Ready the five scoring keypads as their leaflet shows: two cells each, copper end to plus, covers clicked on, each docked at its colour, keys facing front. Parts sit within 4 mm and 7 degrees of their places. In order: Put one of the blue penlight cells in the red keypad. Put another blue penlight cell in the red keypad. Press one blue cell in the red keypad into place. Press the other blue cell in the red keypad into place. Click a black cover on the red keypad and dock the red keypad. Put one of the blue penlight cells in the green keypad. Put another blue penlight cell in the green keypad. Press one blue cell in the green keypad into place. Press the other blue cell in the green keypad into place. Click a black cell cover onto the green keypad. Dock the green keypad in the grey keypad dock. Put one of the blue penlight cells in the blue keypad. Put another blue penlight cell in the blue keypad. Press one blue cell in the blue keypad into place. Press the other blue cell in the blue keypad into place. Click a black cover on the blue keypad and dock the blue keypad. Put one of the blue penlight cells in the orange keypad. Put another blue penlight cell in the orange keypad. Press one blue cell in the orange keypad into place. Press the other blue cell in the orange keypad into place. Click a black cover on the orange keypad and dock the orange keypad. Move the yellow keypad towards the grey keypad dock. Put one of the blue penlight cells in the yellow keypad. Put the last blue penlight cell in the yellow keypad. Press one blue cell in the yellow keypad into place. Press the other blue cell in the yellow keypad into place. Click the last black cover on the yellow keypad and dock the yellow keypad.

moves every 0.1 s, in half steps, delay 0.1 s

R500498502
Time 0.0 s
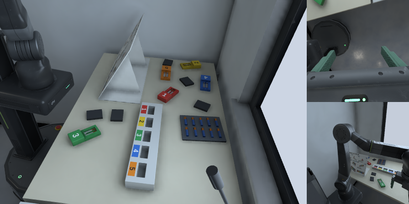C539 R383599363500600500475500403110e378509450

R500494502
R500484502e500486500
R500470502e500468500
R500458502e500456500
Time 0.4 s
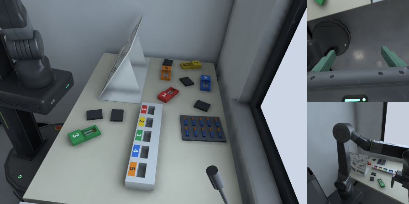C539 R383597363500600500475500403110e378508450

R500448502e500456502
R502448502e500458502
R503452504e500458502
R501456504e500458500
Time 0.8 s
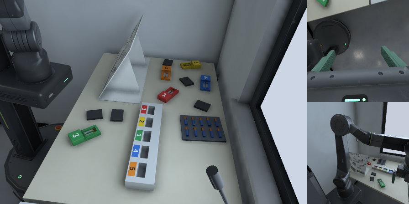C539 R383586363500600500475500403110e378499451

R500458502e500458500
R500460502e500458500
R500460502e500458500
R501456504e500458500
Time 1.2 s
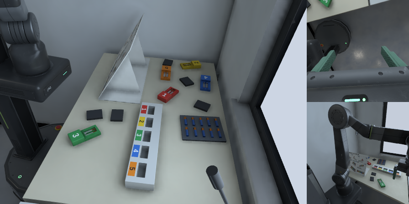C539 R383578363500600500475500403110e378490450

R501456504e500458500
R500460502e500458500
R500470502e501460496
R500484502e501474496
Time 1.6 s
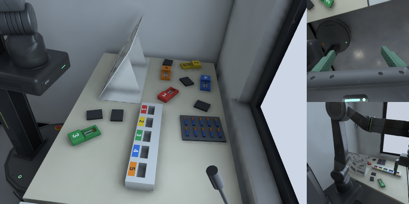C539 R383569363500600500475500403110e378480451

hold
hold
hold
hold
hold
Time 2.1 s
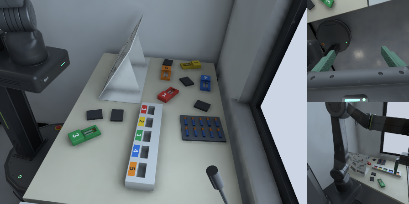C539 R383568363500600500475500403110e378477450

B506501501
B519503504
B534506508
B546509511
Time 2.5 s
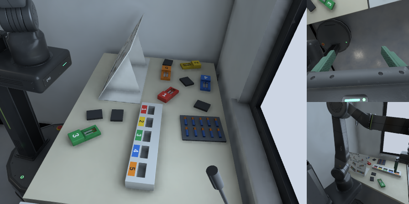C539 R387568363500600500476500403110e381477450

B553510512
B552510511
B544508510
B531506507
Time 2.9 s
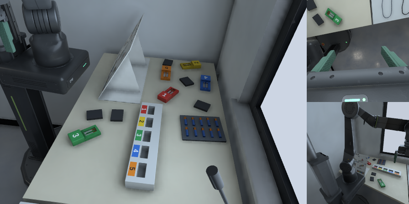C539 R415568363500600500479500402110e404477449

B516503504
hold
hold
hold
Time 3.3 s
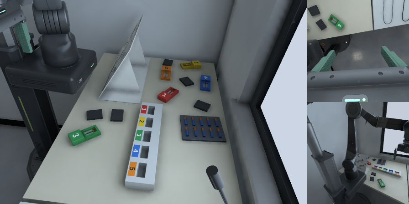C539 R422568363500600500480500402110e413477449

hold
hold
hold
hold
R511492509500504500460
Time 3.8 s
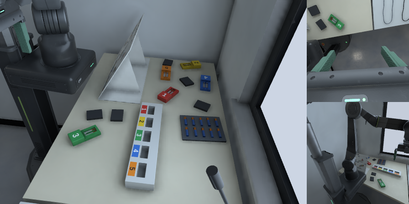C539 R422568363500600500480500402110e413477449

R526488516500510500460
R544504524500516500460
R559528529500520500500
R576550537500524500460
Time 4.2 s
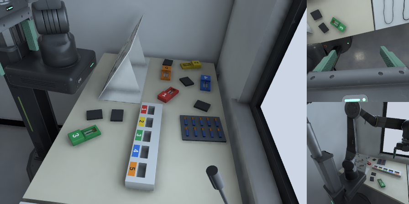C539 R427567365500600500473500404094e413477451

R586562542500528500460
R591568546500528500467
R591568546500528498500
R591568546500528498500
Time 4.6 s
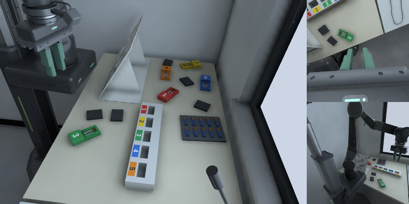C539 R444580373499600500455500411020e419478451

R591568546500528498500
R591570546500530500500
R591568546500530500500
R591568546500528498500
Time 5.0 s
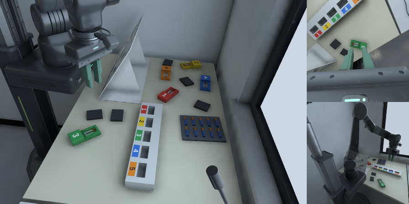C539 R464595383499600500437500422020e429480447

R591568546500528498500
R591568546500528498500
R593568543500528498500
R593568543500530498500
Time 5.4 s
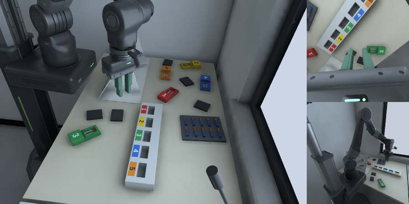C539 R483610392499600500422499437020e443486444

R591568544500530498500
R591568546500528498500
R591568544500528498500
R591568544500528498500
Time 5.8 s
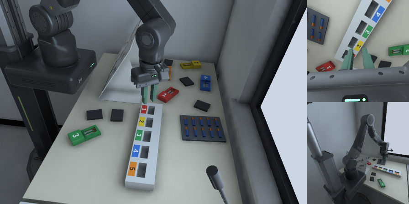C539 R503625402499600500411499455020e461495443

R589568544500528498500
R591566544500530498500
R591566544500530500500
R584566540500528500500
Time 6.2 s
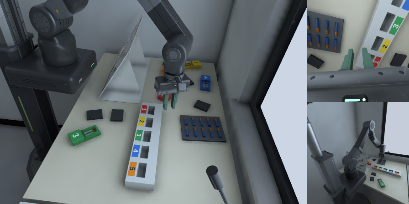C539 R522639411499600500403499475020e478507446

R574564537500526498500
R557560529500524498500
R540554520500520498500
R523542510500514498500
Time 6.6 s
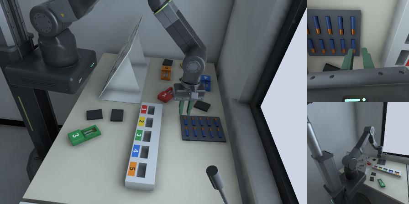C539 R538653419499600500400499495020e491521450

R511528505500510498500
R502514502
hold
hold
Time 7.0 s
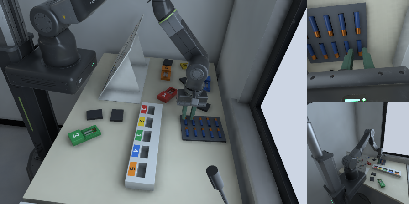C539 R542660420499600500400499503020e495527450

hold
hold
hold
R498496500
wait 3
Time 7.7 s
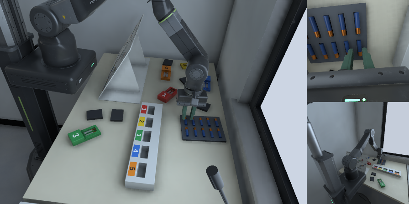C539 R541660420500600500400500503020e495527450

R496506498
R494512499500498500500
R492516499
R494516499
R496516498
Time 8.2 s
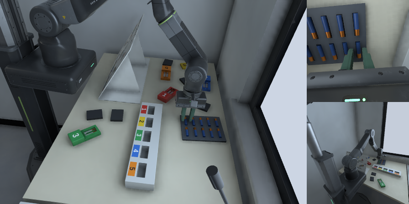C539 R540663420499600500400499502020e496528449

R498514500
hold
hold
hold
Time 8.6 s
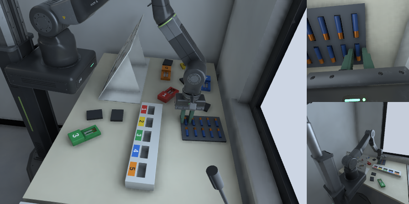C539 R540665420500600500400500502020e496530449

R498508502
hold
hold
R496508500500500500480
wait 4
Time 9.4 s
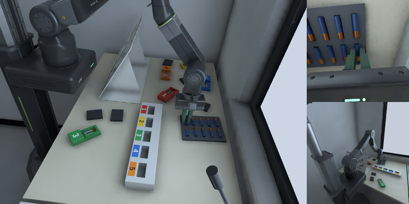C539 R540665420500600500400500502009e496530449

hold
R498502502
R498490502
R497472506500502500500
R494454517500508500500
R489452537500516500500
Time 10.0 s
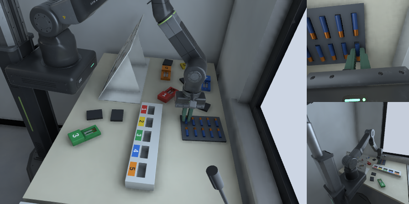C539 R540661420500600500400500503009e495528449

R484460564500522500500
R478472586500526500500
R475484601500530500500
R474494607502534500500
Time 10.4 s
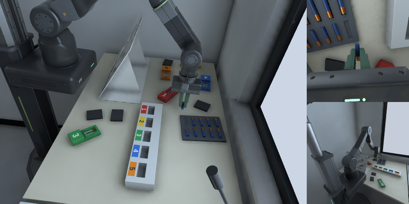C539 R537654435500600500402500520009e491519458

R474498607502536500500
R476500605500536500500
R475502599500534500500
R478510584502530500500
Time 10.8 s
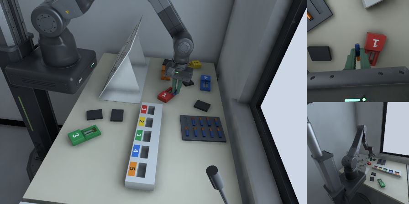C539 R531654458500600500411500545009e489514472

R484518566502526500500
R488524545502520500500
R494524525500514500500
R495518509500510500500
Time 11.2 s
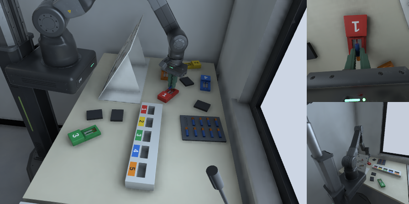C539 R529658470500600500420500560009e490515482

R498508500
hold
hold
hold
R494508499500498500500
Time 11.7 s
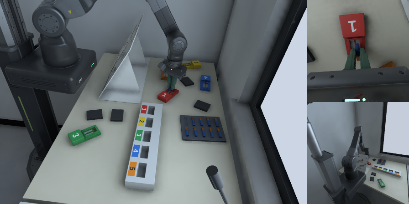C539 R528660471500600500422500563009e491517483

R491516495500496500500
R493518495
R496512498
R498508500
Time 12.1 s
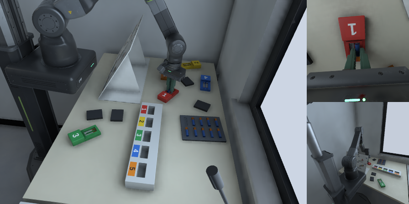C539 R527663470500600500421500561009e492519483

hold
hold
R498502500500502500500
R498500500500504498500
R498498500
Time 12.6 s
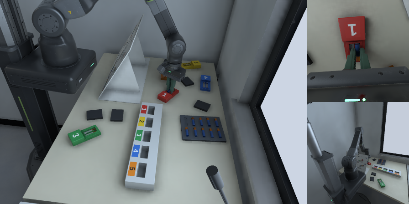C539 R527663470499600500421499562009e493519483

R498498500500502500500
hold
hold
R498498500500500500511
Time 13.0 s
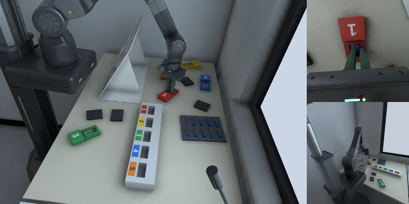C539 R527662470500600500422500563009e492519483

hold
hold
hold
hold
R498488498
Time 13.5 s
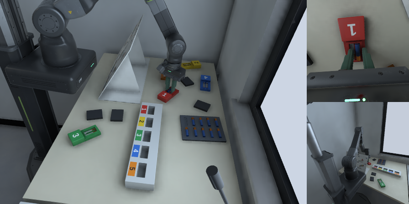C539 R527662470500600500422500563020e492519483

R500476496
R505464485500494500500
R511462469500488500500
R523472444500482498500
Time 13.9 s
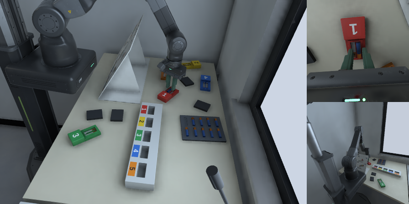C539 R528658469500600500421500562020e490516482

R533486421500476500500
R537494406500470500500
R541498400500466500500
R541498398500466500500
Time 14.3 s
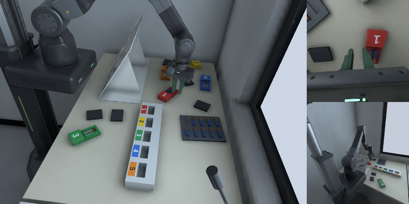C539 R535654454500600500412500547020e490516471

R543498398500466500500
R539502402498466498500
R536506410498466498500
R529514429500470500500
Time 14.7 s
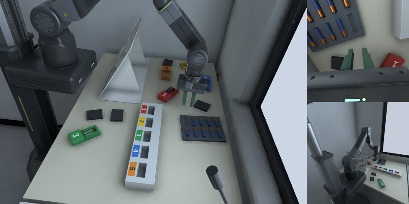C539 R544654432500600500403500523020e494522458

R523522446500476500500
R513524469498484500500
R505522487498488498500
R500512498
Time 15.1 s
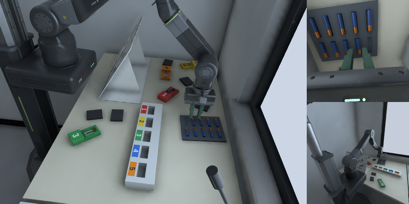C539 R549659420499600500400499505020e497530450

hold
R498498500
hold
R498500500
R494506501
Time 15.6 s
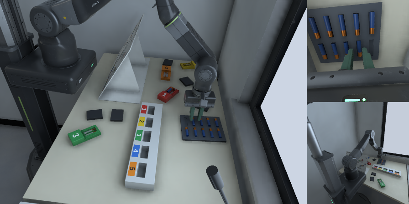C539 R549661420500600500400500502020e497531450

R490514499
R492518501
R498516500
hold
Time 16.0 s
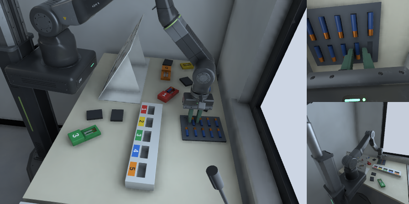C539 R548664419500600500400500502020e498532450

hold
hold
R498498500500500500480
hold
hold
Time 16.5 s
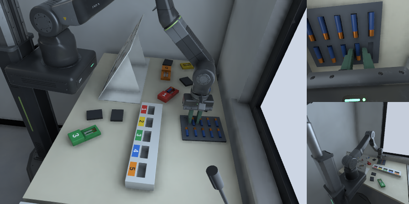C539 R548664419500600500400500502020e498533449

R498500502
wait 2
R498494502
R498482502
R497466506500502500500
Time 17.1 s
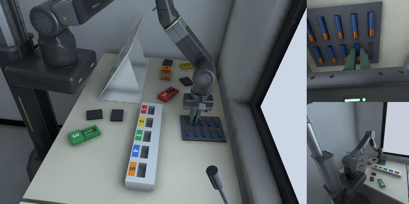C539 R548664419500600500400500503009e498533450

R493456515500508500500
R485454534500516500500
R476460561500522500500
R470470583500526500500
